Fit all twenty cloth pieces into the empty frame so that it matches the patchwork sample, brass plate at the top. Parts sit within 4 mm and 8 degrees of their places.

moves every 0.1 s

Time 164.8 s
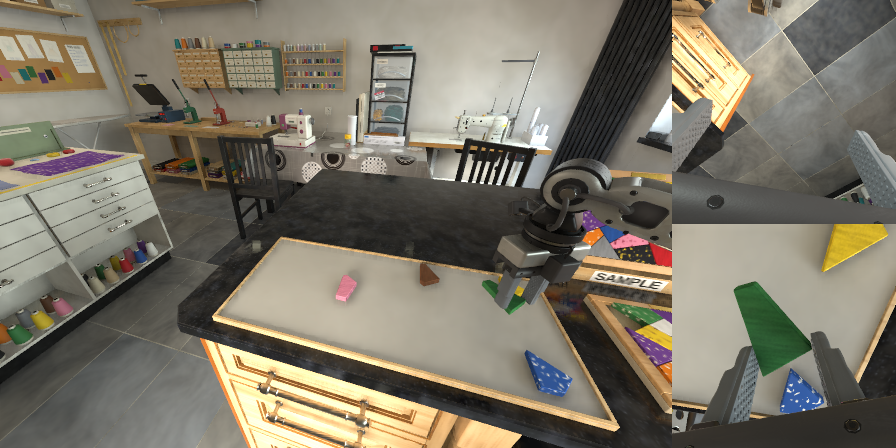C531 R580586328500600500597500524044e622539273 L422498242500600500409500459110e412478179 E477531

R562499489500470500500
R563500489500470500500
R563500488500470499500
R563500488500470499500
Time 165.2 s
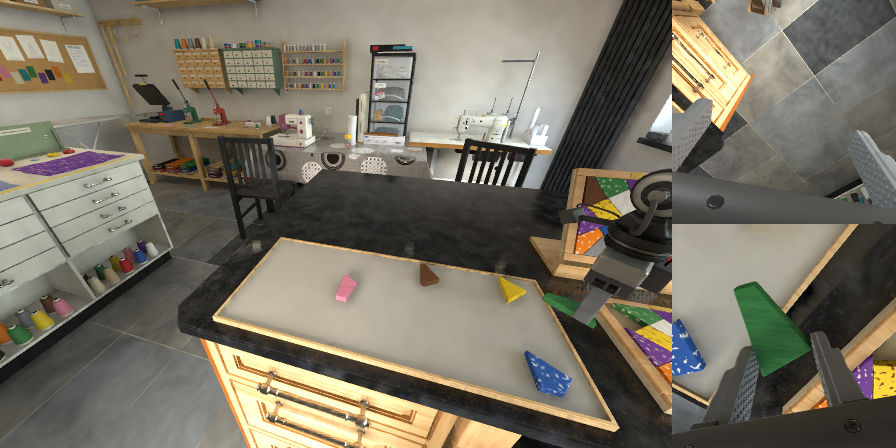C531 R608586323500600500578500563044e624544255 L422499242500600500409500459110e412478179 E477531

R563500489500469499500
R563500489500469499500
R562501489500470499500
R562503489500470499500
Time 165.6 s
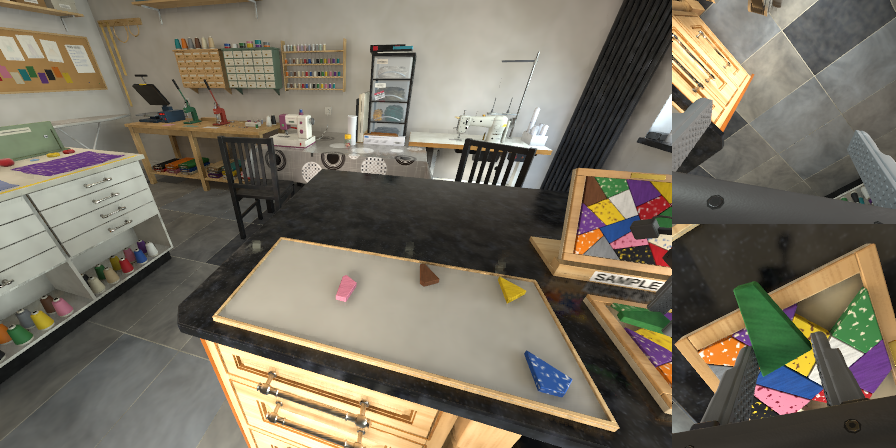C531 R635587319500600500543500590044e624542248 L422499242500600500409500459110e412478179 E477531

R563505489500470499500
R562507490500470499500e501499510
R556509491500473499500
R548511493500476499500
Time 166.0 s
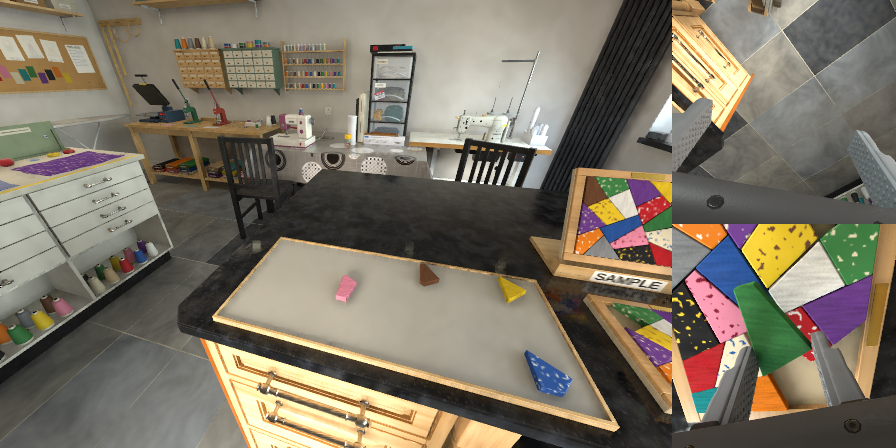C531 R660590314499600500503500600044e624541251 L422498242500600500409500459110e412478179 E477531

R534512495500483499500
R520512498500489499500
R509507500
R503503501
